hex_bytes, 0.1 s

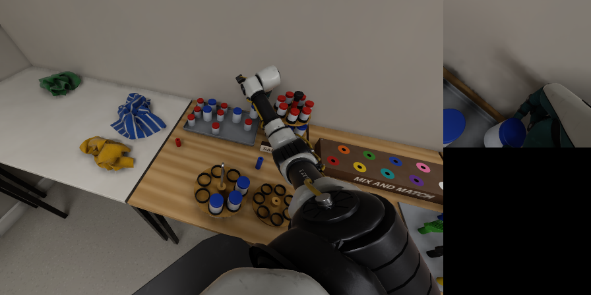R 180 534 698, 0 100 0, 18 0 98, 22, tips 15 20 124, 15 71 125, 7 44 68, -10 40 60, -21 40 54. Base. Head -37 48. Camera 630, 3 78 63, 100 -3 0

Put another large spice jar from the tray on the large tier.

83D7A77687FE7FD726EC88008008008008008008008007ED800800800800800800800800800800800
